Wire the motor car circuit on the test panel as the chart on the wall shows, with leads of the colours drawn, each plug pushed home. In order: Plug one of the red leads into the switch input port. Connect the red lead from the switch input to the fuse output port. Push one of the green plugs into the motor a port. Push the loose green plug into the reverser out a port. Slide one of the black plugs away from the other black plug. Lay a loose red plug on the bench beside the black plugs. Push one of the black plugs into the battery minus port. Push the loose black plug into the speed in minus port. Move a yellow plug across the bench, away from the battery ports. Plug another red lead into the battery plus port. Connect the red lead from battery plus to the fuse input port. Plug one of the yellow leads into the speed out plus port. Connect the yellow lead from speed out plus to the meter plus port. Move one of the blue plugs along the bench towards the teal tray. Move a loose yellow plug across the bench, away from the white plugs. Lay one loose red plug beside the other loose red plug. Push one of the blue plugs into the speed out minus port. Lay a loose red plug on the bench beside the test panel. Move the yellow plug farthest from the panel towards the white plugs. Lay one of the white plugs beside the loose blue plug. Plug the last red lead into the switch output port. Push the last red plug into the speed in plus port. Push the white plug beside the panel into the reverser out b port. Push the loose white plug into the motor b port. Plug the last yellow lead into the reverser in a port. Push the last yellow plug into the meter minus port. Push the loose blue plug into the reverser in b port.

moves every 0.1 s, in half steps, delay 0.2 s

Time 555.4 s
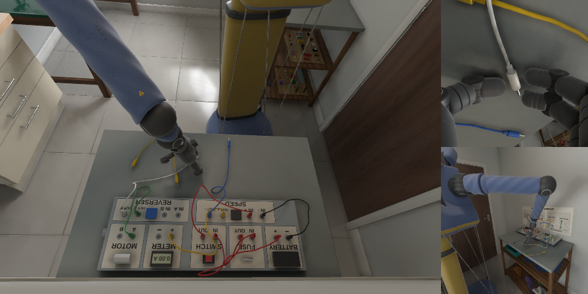C559 R492695354524595522455491589020t500478659i515521660m485520660e411541392

R500496500508520499500
hold
R502496502
hold
hold
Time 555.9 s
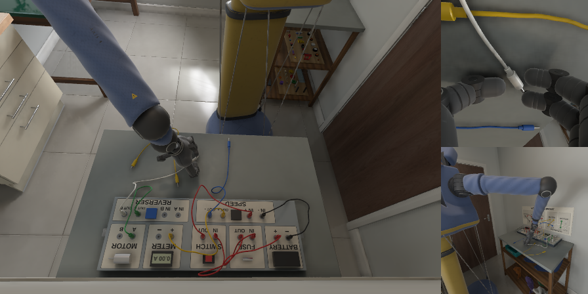C559 R492695353530592524474484595020t500478659i515521660m485520660e410542393

hold
hold
R501498504
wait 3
R502498500500504500500
R500498498500512500500
R500500498500512500500
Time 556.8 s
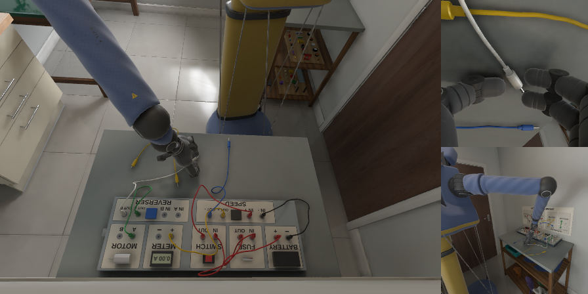C559 R492695354530592524473484595020t500478659i515521660m485520660e410542394

R504504502500506500500
R505506505
R502496502
hold
hold
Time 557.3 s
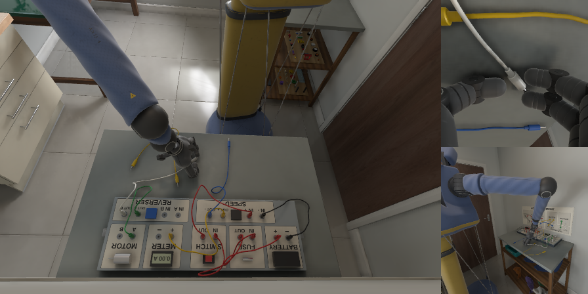C559 R493696353532592522480484597019t500479658i515520660m485520660e409543395

hold
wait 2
Rt500504500i500497500m500497500
Rt500506500i500495500m500495500
R500498502
Rt500504500i500495500m500495500
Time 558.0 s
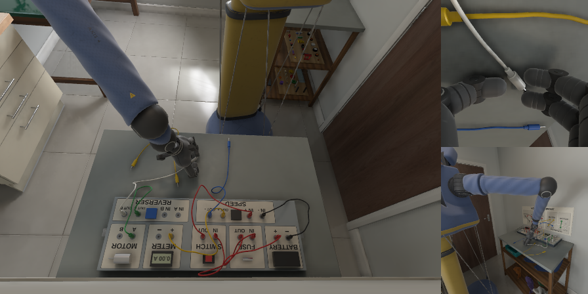C559 R492696353532592522480484597016t500480659i515519660m485519660e409543395

R502498502t500503500i500495500m500495500
Rt500503500m500495500
R502498502t500503500i500496501m500495500
Rt500504500i500496501m500495500
Rt500501499i500499500m500499500
